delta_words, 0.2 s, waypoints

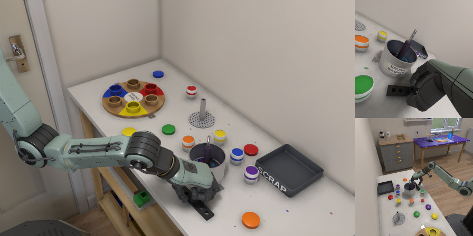R 61 766 631, 5 100 3, 98 -6 19, 34, tips 19 30 148, 31 83 150, 8 83 149, -14 50 74. Base. Camera 796, 1 61 79, 100 -2 0

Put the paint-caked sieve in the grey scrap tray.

R up 6 open 1t500500500i500500500m500500500r500498505 B500500500
